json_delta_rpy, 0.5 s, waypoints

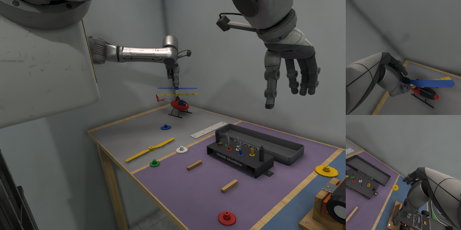R 482 -214 273, 0 0 -100, 100 0 0, 104, tips 9 -10 133, 25 112 135, 7 113 135, -11 113 131. L 677 506 176, -1 1 -100, -49 -87 0, 26, tips 15 -30 134, 26 -72 136, 7 -72 135, -11 -43 70. Base. Camera 37 -474 424, 49 80 -34, 83 -55 -12

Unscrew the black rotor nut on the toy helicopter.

{"right": {"position": {"x": 0.1, "y": 0.3, "z": 0.1}}, "left": {"position": {"x": -0.4, "y": -0.1, "z": -0.1}, "rotation": {"roll": -0.6, "pitch": -0.2, "yaw": -54.6}, "thumb": {"thumb_x": -0.1, "thumb_y": -0.5, "thumb_z": -0.2}, "index": {"index_x": -0.1, "index_y": 0.2, "index_z": 0.0}, "middle": {"middle_x": 0.0, "middle_y": 0.6, "middle_z": -0.2}, "ring": {"ring_x": 0.0, "ring_y": 0.0, "ring_z": 1.0}}, "base": {"forward": 0.0, "left": 0.2, "turn_left": 0.0}}
